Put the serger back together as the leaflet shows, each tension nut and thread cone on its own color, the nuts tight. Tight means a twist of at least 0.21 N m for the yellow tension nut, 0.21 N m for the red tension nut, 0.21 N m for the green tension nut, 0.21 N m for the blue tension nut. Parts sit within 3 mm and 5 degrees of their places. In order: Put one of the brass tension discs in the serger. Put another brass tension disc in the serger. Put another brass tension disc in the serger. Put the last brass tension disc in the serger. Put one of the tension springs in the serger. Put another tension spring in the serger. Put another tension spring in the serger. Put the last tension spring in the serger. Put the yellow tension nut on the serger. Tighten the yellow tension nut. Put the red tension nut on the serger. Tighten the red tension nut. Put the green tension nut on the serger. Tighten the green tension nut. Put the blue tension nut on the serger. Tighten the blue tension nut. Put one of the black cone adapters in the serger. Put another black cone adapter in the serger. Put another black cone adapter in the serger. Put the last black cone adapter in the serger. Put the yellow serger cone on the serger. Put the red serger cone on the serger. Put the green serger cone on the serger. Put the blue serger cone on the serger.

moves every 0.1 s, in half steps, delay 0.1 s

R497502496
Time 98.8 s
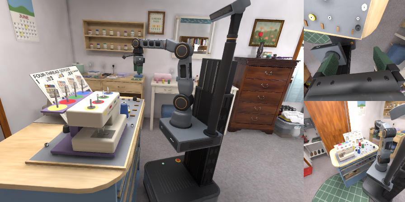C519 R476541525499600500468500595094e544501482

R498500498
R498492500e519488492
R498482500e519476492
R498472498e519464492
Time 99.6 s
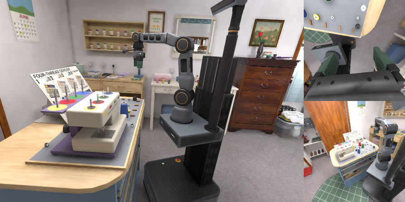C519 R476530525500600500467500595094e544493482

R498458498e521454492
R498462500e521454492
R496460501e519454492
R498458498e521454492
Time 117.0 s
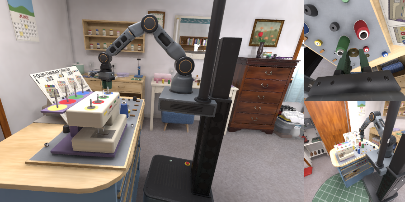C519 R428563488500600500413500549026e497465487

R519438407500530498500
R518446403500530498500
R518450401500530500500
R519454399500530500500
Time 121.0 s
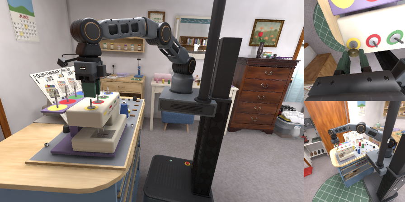C519 R451539370500600500503500600026e506483434

R506520499
R504518499
R502510500
R500508500
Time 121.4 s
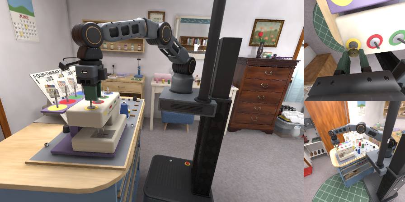C519 R452542370500600500503500600026e506483433

R500508500
hold
hold
hold
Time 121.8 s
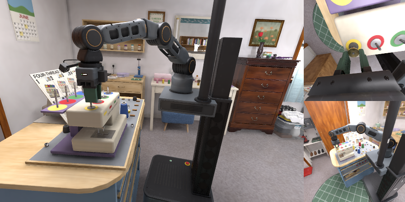C519 R452544370500600500503500600026e506484433

R500512500
R500522500
R500528502
R500524502
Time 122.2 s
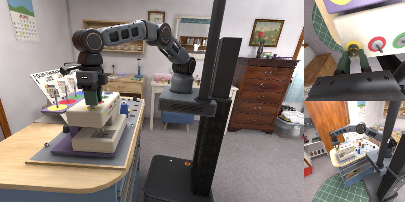C519 R452547370500600500503500600026e506484433

R500518500
R498512500500502500510
hold
R500502502
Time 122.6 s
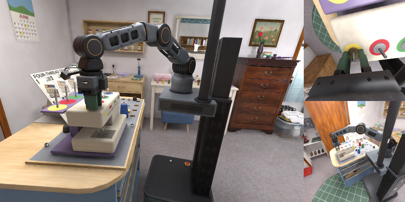C519 R452550370500600500503500600026e506485433

hold
hold
hold
hold
R500480500
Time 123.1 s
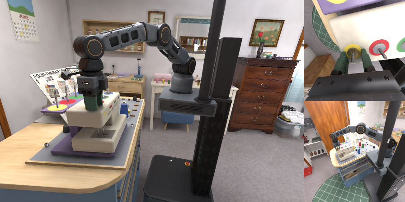C519 R452550370500600500504500600036e506485433

R500460500
R497442505
R492436514500502498500
R478438537499508496500
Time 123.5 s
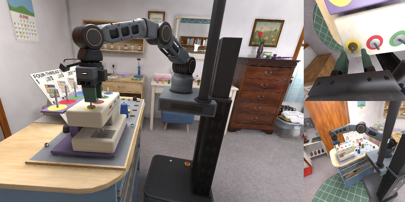C519 R451540371500600500504500600036e506482434

R464446560501514496500
R454462578500524492500
R451476585500532490500
R451484585498536488500
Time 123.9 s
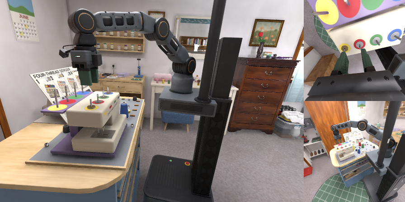C519 R443531386506600499520500598036e503477442

R453490584496536489500
R452494582496536489500
R450496583496536489500
R450500583496536489500
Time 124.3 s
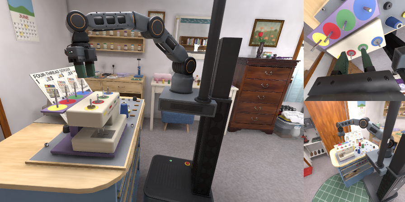C519 R434529401512599494542500591036e499476449

R450504583494536489500
R450508583494538491500
R450512581492538491500
R452518578492536491500
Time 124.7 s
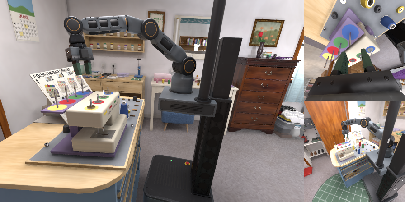C519 R422531420517597484568500574036e491477461

R452524580492536491500
R453532576490536492500
R456542571491536494500
R460558556491536496500
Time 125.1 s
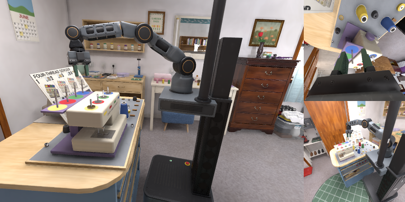C519 R412537436518595473584500554036e485482470

R463572540489536496500
R470584516489536496500
R475590499489536496500
R482592481489536496500
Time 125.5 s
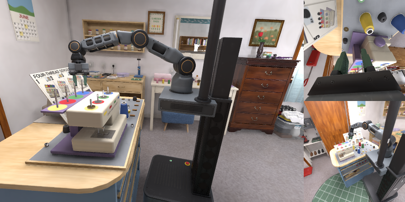C519 R406552441513592463594500533036e481488474

R486592470489536498500
R489594461490536500500
R491596455490534500500
R495596450492526501500
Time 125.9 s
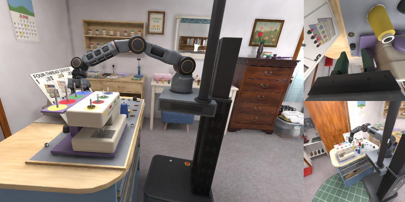C519 R403574434503588453600499504036e478498472

R495588452494516501500
R498570458
R500552467498502502500
R500532480
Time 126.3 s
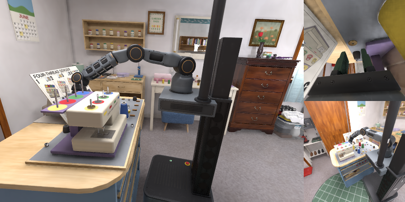C519 R402588426499587450600499497036e476506469

R500518488
R499508494
hold
hold
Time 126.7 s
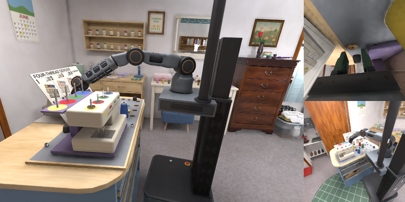C519 R402592424498587450600500497036e476511467

hold
hold
R499510492
R498520488
R498522488
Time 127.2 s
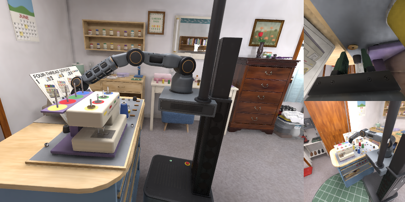C519 R402594422498587450600500497036e476513466

R499514492
R501508496
hold
hold
R500502500500500500479
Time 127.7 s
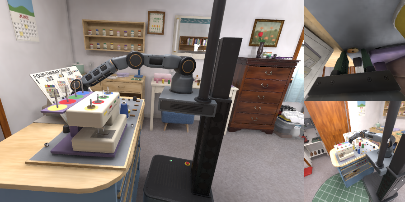C519 R402596422498587450600500497036e476515466

hold
hold
hold
hold
hold
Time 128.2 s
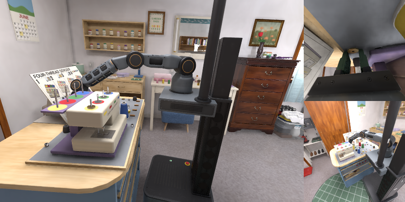C519 R402596422498587450600500497025e476515466

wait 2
R499484506
R499462516
R501434528500496500500
R505416536500490500500
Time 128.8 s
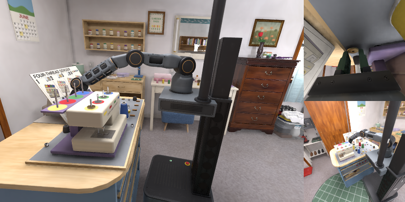C519 R402591424498587450600500497025e476508468

R507402537500478498500
R513394538500466498500
R519392537500456500500
R531390533500450500500
